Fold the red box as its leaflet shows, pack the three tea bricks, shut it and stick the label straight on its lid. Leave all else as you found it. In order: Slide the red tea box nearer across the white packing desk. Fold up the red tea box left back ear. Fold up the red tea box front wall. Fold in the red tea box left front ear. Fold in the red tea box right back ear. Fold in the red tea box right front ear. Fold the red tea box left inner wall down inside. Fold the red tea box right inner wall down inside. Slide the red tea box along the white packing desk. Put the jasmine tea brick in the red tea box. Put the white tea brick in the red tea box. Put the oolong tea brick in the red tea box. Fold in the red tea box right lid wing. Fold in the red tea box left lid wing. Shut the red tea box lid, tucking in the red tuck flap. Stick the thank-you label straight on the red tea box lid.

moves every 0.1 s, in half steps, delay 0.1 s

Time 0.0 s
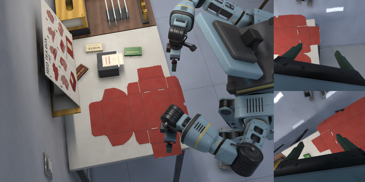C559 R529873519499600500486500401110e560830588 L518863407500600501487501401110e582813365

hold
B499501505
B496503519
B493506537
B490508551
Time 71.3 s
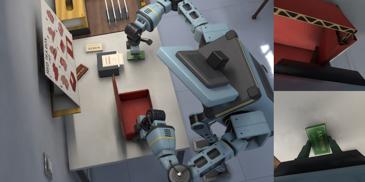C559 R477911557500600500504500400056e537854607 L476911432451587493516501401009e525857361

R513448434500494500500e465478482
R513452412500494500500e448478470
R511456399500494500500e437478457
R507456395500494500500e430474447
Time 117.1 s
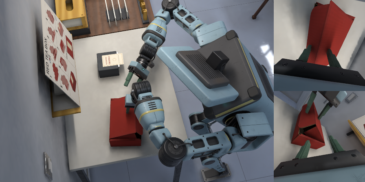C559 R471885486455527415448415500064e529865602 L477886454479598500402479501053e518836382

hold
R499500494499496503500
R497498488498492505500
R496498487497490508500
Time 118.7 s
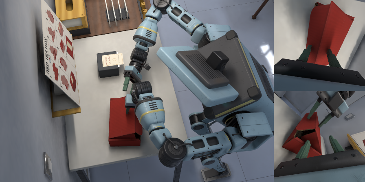C559 R468883478474514404463407496064e517845592 L477886454477597500403477501053e518836381

R500516500 L496494500499500494500
L494488501501500488494
L491488500501500493500
L491494500499500503494
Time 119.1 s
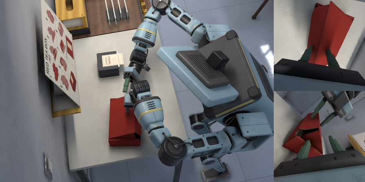C559 R468885477475513404464407496063e516847592 L476885454482598500402482501046e517835383

L492500502499500512500e505488496
L494506501501500515500
R499508498 L494504501502500513500
hold
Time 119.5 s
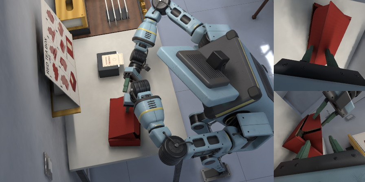C559 R468885477475513404464407496063e516847592 L475884454477597500403477501041e518834382

R500508500
hold
hold
L498510501500498509500
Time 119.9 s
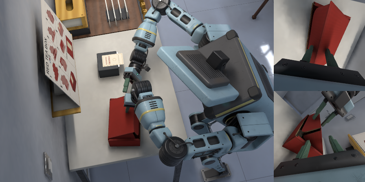C559 R468885477475513404464407497063e516847592 L475884454475597500403475501041e518834382

L500518500499498516500
L503524501501500520500
L503524501501500520500
L503524501501500520500
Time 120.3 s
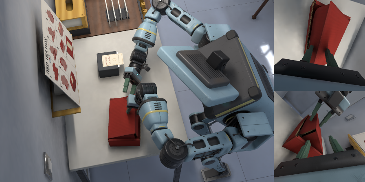C559 R468885477475513404464407497063e516847592 L476888454465594500406465501041e518834380

L501522502501500520500
L500516500500500513500
hold
hold
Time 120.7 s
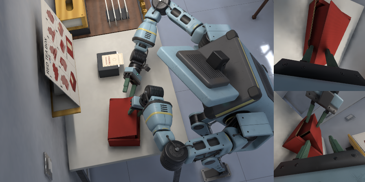C559 R468885477475513404464407497063e516847592 L477891454455589500411455501040e519836378

hold
L504500500500500462528e488534512
L514498498499500425500e476548534
R500500509507504497500 L515504499501502433500
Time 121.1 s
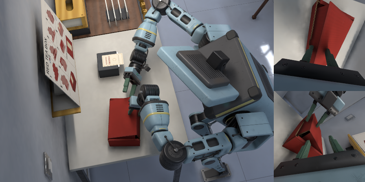C559 R468885477475513404464407497063e516847592 L478891454472596499404472501047e518838379

R502490523513512494500 L507512501502502472500
R503488547524524491500 L503522501500500500500
R505492571536534487500 L503530501499500507500
R505502593541542485500e578510556 L502530499500500504500
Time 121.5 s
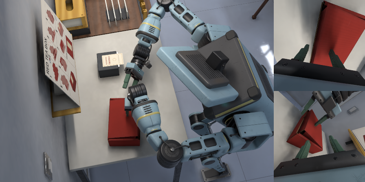C559 R468883485464527411458410489064e522845597 L480894454490600500400491501068e515844383

R505510607542544482500e573522547 L500524500
R499516614536542483500 L500518500
R495522615526536485500 L500514500
R489526616518532487500 L498510501
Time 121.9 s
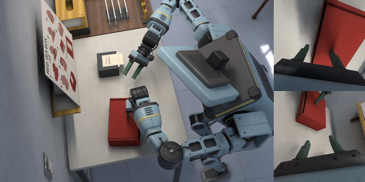C559 R469886508444555437442420482064e538849607 L480898454489599500401489501068e515846382

R487530615512528488500
R486534613507526488500
R487534611506526490500
R488526586504520494500
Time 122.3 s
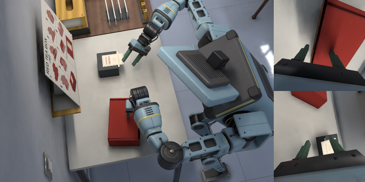C559 R467892534439565455432428489064e554856613 L480898454489599500401489501068e516846382

R495514540
hold
hold
hold
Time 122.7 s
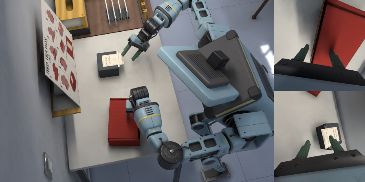C559 R467895542437566459430429493064e560858614 L480898454488599500401488501068e515846382

hold
R497500499
hold
R497500499
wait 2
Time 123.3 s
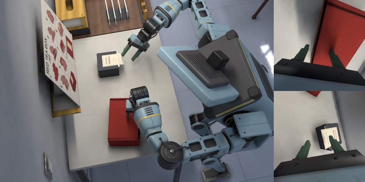C559 R466895542437566459430429493064e560858614 L480898454488599500401488501068e515846382

R470492497
R442486495500498500500
R442490495
R461496497500498500460
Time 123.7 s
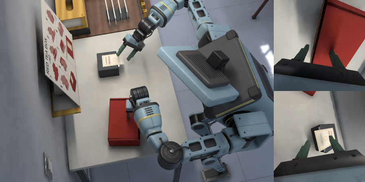C559 R459893541437566459430429492064e554856613 L480898454489599500401489501068e515846382

R479498499500498500460
R491500500500500500460
R497500499500500500460
R500500500500500500466
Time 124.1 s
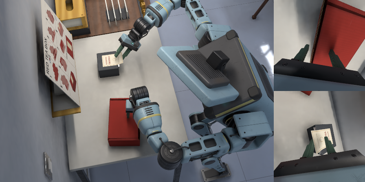C559 R455892541438566458430429492027e549854612 L480898454488599500401488501068e515846382

hold
R498502501
hold
R496498500 L500504500
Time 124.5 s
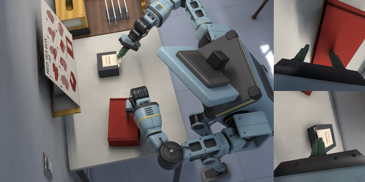C559 R455892541438566458430429492000e549854612 L480898454488599500401488501068e515846382

R491476500 L500484500
R481454498 L496464495503500496460
R467436496 L470464470519498489460
R459440493 L443480441538496477460
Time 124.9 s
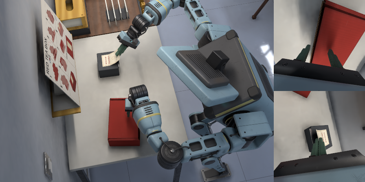C559 R452885541438566458430429492000e548853611 L479893453491600502400491501053e516845382

R468438484 L432490428547496473460
R483442473 L433490430546496476468
R501464446501504502500 L438488436542496477500
R515488415 L443488441538496477500
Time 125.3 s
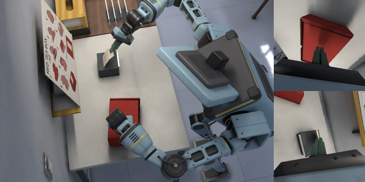C559 R447872536438566458430429492000e541848608 L464890438509593535401511498000e519853372

R520500393500504500500e442466463 L457492456528498484500
R522502383500504500500 L481496483513500494500
R525500381500504500500 L496498497
R528502378499506498500
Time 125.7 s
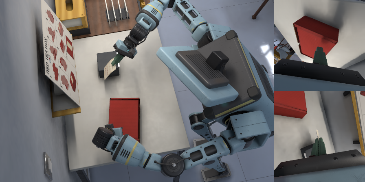C559 R451872512436566461430429494000e529841601 L457889431518585550402521500000e518856375

R525502377e422460416
R523502378500504500500
R522498380500506500500
R524500380500506500500e437468386
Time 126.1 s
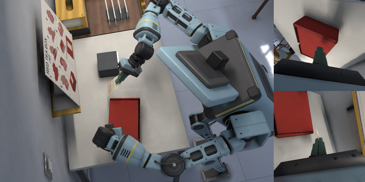C559 R456872485435566463430429497000e511833583 L457889431518585550402521499000e518856375

R523500378500504500500e446470379
R522500379500504500500e456478377
R518500412
R509500463 L500500500
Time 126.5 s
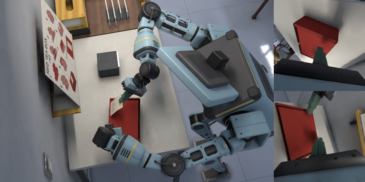C559 R461872458434567465429429499000e499827557 L457889431518585550402521499000e518856375

R502500495
hold
hold
hold
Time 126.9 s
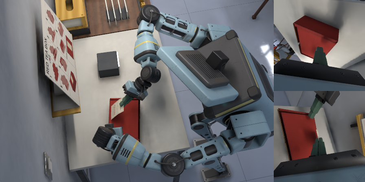C559 R462872456434566465429429499000e497827551 L457889431517585550402521499000e518856375

hold
R501500502 L502500499
R501500502 L501500497
Le503494496
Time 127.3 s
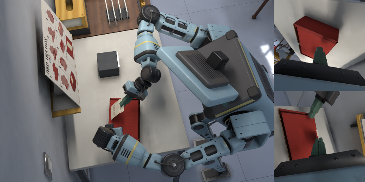C559 R462872456434566465429429499000e497827552 L457889431517585550402521499000e518856375

hold
hold
R502524495500504500500
R506544490
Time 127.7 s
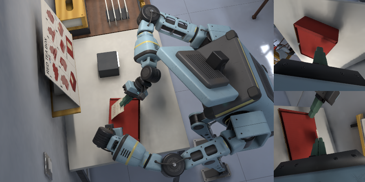C559 R462872456434566465430429500000e497827552 L457889431517585550402521499000e518855374

R514542491500502500500
R521532497 L499500507
R527536500 L498504538
R529542501e494516487 L497510572
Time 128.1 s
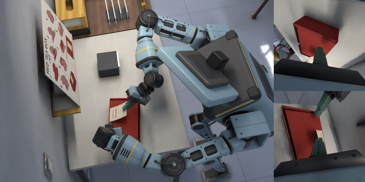C559 R465881454433566467429429501000e495831549 L456889432517585550402521499000e518855375

R522544500e493518490 L497514590500502500500
R515540499e493518495 L498514588500502500500
R511534499e494518496 L498520574500502500500
R506524499e496514495 L497522559
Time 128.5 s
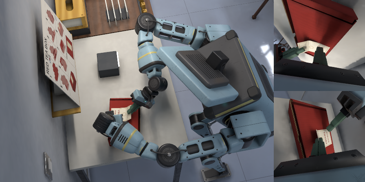C559 R469890454433566467429429501000e494835547 L456891449518585550402521500000e514856385

R503514501e498508496 L498524532
R503508501499500498513 L500518509
L499512498
R500506500501500497500
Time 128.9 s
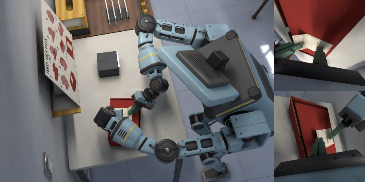C559 R470893454432566466430429501009e493837546 L456895457518585550402520501000e513858391

hold
R500502500
R507494501
R516482501
R524472499
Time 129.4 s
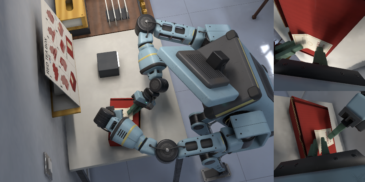C559 R471892454433566467430429501014e493837546 L456895457518585550402521501000e513858391

R524470499
R515482499
R504494500
hold
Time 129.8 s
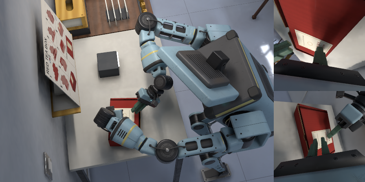C559 R476887454433566467429429501014e494834546 L456895457518585550402520501000e513858391

hold
hold
hold
R497502499
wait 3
R489482536e513486545
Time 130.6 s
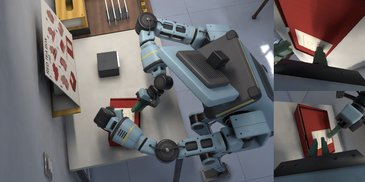C559 R476887454433566467429429501014e494834546 L456895457518585550402521501000e513858391

R479462572e527478585 L499508498
R477454586e537480600 L502494499
R476454585e543486599 L506480499498500501500
R477456582e548494599 L516480492495502513500
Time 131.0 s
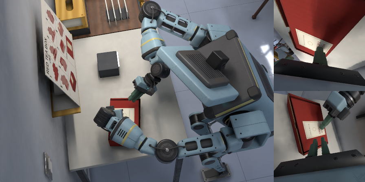C559 R472879469433566466429429501014e499830561 L457894457518585550402521501000e513858391

R478454584e552500590 L526494481491502527530
R480454583e557502586 L528504475488500530500
R481458576e552514575 L527504478489500528500
R488474548 L516508488493502517500
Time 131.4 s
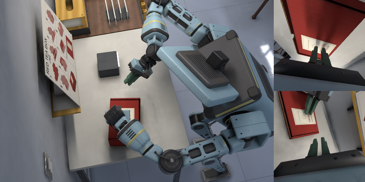C559 R467869488433566466429429501014e511830581 L462893453502590544400502500020e516856379

R494494516 L505514496
L499518498
R497502499 L499518498
L500512500
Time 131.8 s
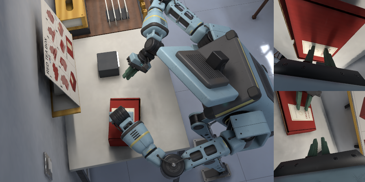C559 R466867492433566467429429501014e515832586 L463896452498591542400497501030e518857374

L500508500500500500500
L500498504
L502490513
L500492529
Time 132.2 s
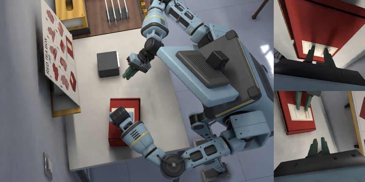C559 R466867492433566467429429501014e515832586 L463895453498591542400497501030e518857374

L500502538e490492525
L500510527
L499512507
L499510498
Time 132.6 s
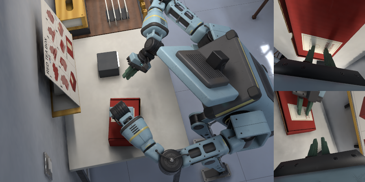C559 R466867492433566467429429501014e515831586 L463896458498591542400497501030e516856378

hold
R500500500 L499498503
L501490511
L500492527
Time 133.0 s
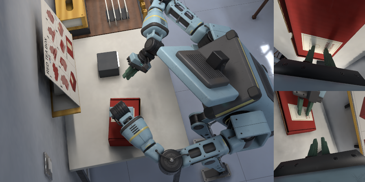C559 R466867492433566467429429501014e515831586 L463895459498591542400497501030e516856379

L499502536
L501510526
L499514507
L500510500
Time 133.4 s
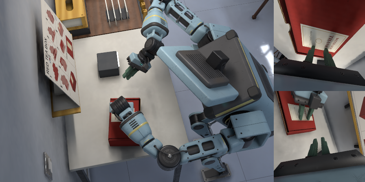C559 R466867492433566467429429501014e515831586 L463895465498591542400497501030e515856383

hold
hold
L500490500500500500530
R498500501500500500527 L500468496
R500500500 L502458468
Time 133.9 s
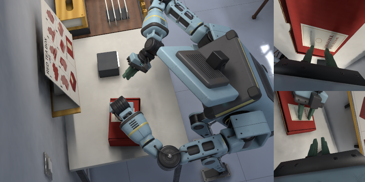C559 R466867492433566467429429501014e515831586 L463894464498591542400497501044e515856383

L506462439e516478455
L507464426
L507464426
L505466427
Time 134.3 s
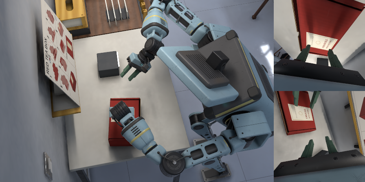C559 R466867492433566467429429501041e515832586 L464885451497591542400496501060e518852375

L506468429
L507466428
L507468432e524484462
L504480458e516486477
